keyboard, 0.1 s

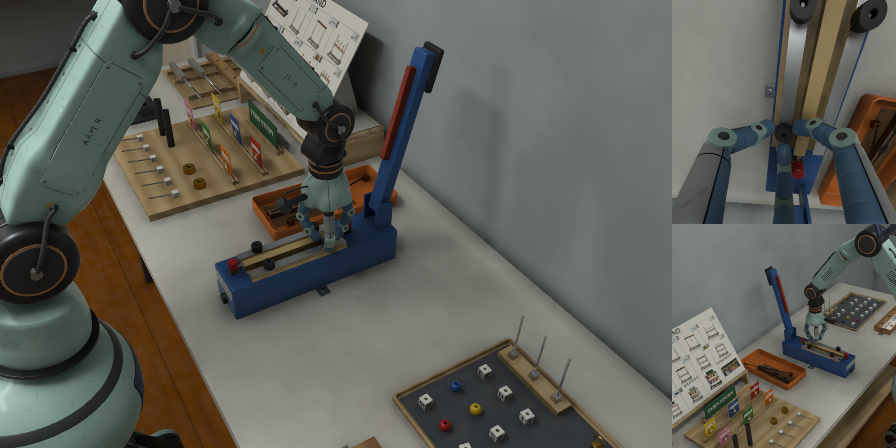R -15 759 918, 1 100 0, -12 0 99, 25, tips 0 -21 147, 18 10 147, -18 11 147. Base. Camera 863, 0 62 78, 100 0 0

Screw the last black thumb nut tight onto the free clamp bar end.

> q11 x6 thumb 0 6 0 index -4 -2 0 middle 5 -3 0
